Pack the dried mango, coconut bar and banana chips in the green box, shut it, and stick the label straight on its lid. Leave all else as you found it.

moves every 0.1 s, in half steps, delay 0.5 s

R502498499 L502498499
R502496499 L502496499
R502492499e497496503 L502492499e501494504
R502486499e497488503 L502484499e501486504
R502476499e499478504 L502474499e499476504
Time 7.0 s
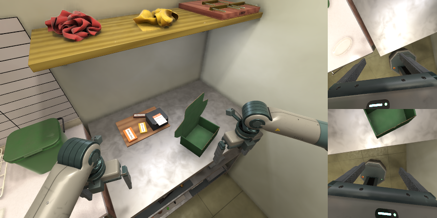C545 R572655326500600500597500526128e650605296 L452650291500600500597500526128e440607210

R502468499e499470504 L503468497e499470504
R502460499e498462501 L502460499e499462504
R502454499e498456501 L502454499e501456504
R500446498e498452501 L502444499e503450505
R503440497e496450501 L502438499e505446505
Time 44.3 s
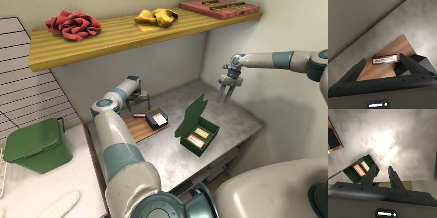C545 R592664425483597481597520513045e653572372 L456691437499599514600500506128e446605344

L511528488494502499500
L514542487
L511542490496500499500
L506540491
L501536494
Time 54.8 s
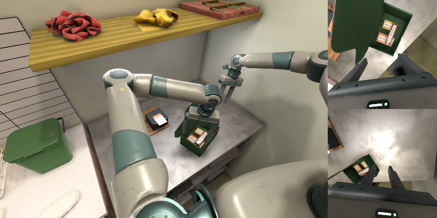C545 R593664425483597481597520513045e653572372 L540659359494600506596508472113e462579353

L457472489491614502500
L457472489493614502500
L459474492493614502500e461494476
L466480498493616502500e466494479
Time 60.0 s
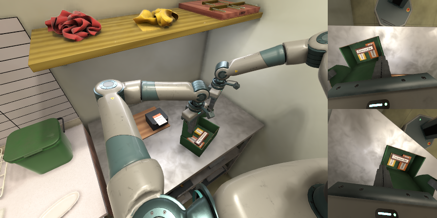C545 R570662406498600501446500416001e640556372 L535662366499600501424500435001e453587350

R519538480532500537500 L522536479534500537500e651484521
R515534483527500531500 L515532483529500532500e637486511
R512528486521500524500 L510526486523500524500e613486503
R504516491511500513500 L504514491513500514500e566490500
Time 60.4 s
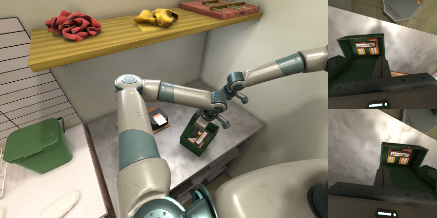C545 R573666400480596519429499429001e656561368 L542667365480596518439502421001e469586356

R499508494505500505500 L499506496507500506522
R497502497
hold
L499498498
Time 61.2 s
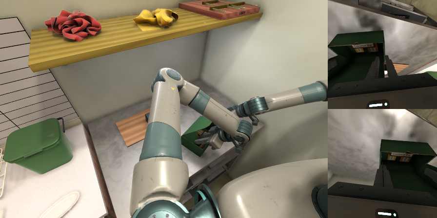C545 R577674397456581539430496429001e683585357 L546675361456581539439505421023e504583360

L550410463499508487500e526406488
L554408472501514471500
L552416488501520455500
L549422500501522445500
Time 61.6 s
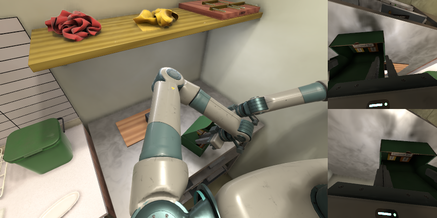C545 R577674397456581539430496429001e683584357 L547673360456581539438504422023e504582360

L548424508500524440477
L545426517500522442500
L537428534498518448500
L521442557496512460500
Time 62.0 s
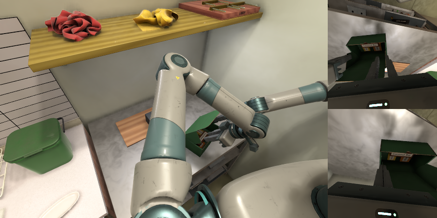C545 R577674397455580539430496429001e683585357 L556658355467585541434511425023e508569358

L504456575490506473500
L493468579490502483500
L491476568491500487500
L494484540
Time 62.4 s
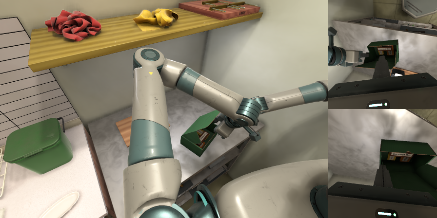C545 R577674397456581539430496429001e683585357 L565645357504590543433534435000e488563357

L496492517
hold
hold
hold
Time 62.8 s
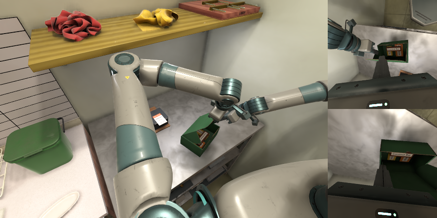C545 R577674397456581539430496429001e683585357 L566637370520590538436542435000e470565354

hold
hold
L497500497
hold
hold
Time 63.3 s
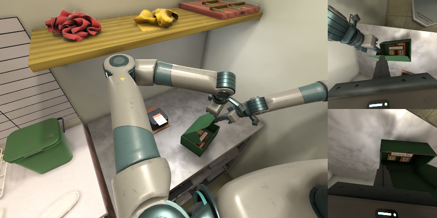C545 R577674397456581539430496429001e683585357 L566636374522590537438542434000e466566353

hold
L499504496
L499510496
L497516497
L496518499
L496516499
L497514497
hold
R499500498500500498522
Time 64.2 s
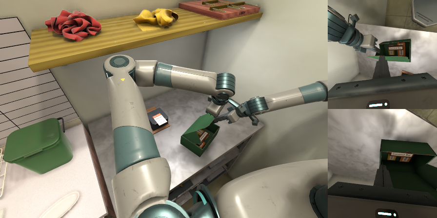C545 R577674397456581539430496429001e683585357 L565638374522590537438542434000e466567353

L496502499
hold
hold
R499494496
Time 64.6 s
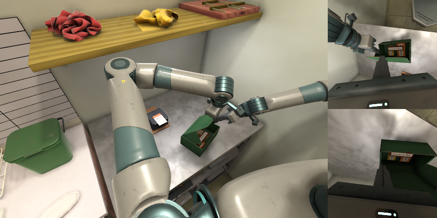C545 R577674397456581539430496429001e683585357 L565640374522590537438542434000e466569353

R509476488500498500500
R524456479500498498500
R538438480500496498500e537448466
R548436495499496498500
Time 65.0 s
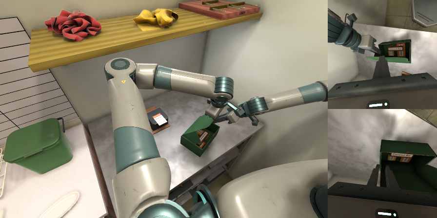C545 R577675396456581539430496429023e683585357 L565640374522590537438542434000e466570354

R550450539495494497500e528452470
R544468579490490498500e507464487
R520482587484484498500e483478512 L496502499501500502500
R489482571480478499500e461486532 L497504497
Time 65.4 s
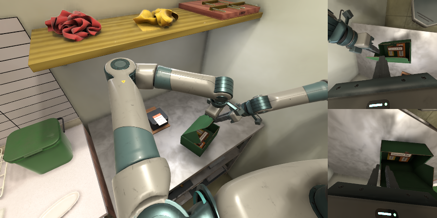C545 R579671395456581539430496429023e685583355 L565641374522590537438542434000e466570354

R467482552475474500500e450508543 L499504498503500505500
R456480543473472500500e442524550 L499504496505500505500
R451480541469470501500e428538558 L501506494506500508500
R443476546465464502500e400538572 L504508493508500508500
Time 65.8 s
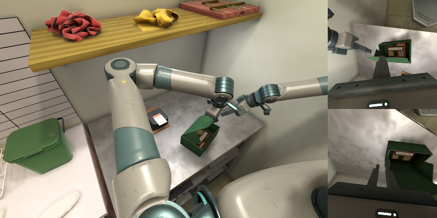C545 R588662402456583534434495425023e691574349 L566641374522590537438542434000e466570354

R432478541461460501540 L504510491508500510500
R408486514458458502540 L506510491509500513500
R387500480459458500540 L507510489511500513500
R377516447463462501540 L507512489513500515500
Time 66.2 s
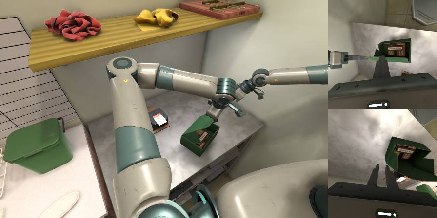C545 R584660413452587514445483418023e683574355 L566641373520590539437542435000e468569354

R379528425469466501500 L509512488513500515500
R381534413473472500500 L509512488513500515500
R384536410476474498500 L509512488513500514500
R392540412478476499500 L507510489512500511500
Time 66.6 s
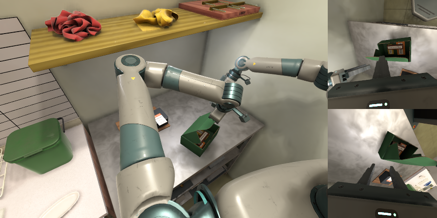C545 R571657419452586481466462414065e664580368 L567643372515589543434541437000e474568355

R405548417482478500500e393548507 L504508491508500508500
R434560424487486501500 L501504494505500505500
R463564433
R490556448498498500500
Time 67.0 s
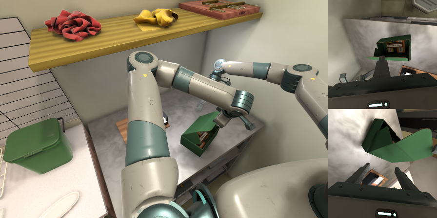C545 R550662406459580455483445418096e639589376 L569645370507586550430540440000e484566357

R507544463
R517532471
R520524476 L499500498501500502500
R515514483 L503506495503500505500
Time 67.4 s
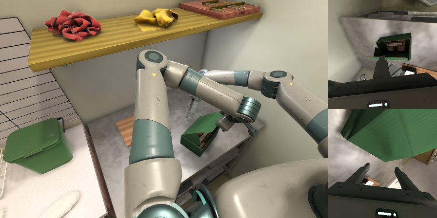C545 R535671392465574442493437423096e622597378 L570646369503584554428540443000e491565358

L507516489505500505500
L512528486508498508500
L514538485510500511500
L512544486509500513500
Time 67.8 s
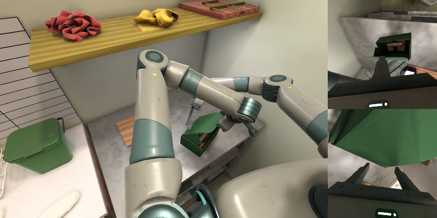C545 R536679386466574442493437423096e624601377 L570646369503584554428540443000e491565358

L509548490509500513500
L504550493508500510500
L501550496506500508500e534530502
L498550500505498505500e522530503
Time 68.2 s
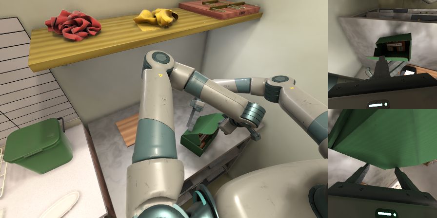C545 R537680385465574443493437423096e627602377 L572649368500582557427539444000e496566358

L496550501e514530503
L493542502
L493532502
L496518499
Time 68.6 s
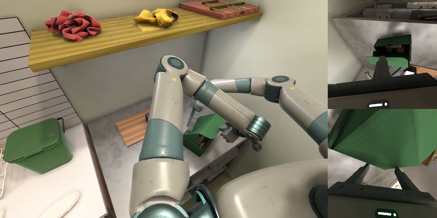C545 R537680385465574442494437423096e627602377 L574657366495579561424537446000e507571359

hold
L499500498
hold
hold
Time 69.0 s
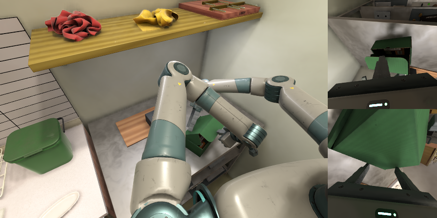C545 R537680385465574442493437423096e627602377 L573665367493578563424537446000e511576359

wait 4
R501502496502498499500 L496508501
R501502496504496499500 L492518506
R501504496506496499500 L487528509497502497500
R501504496504496499500 L485532511492502492500
R503504497504496499500 L482534514489500487500
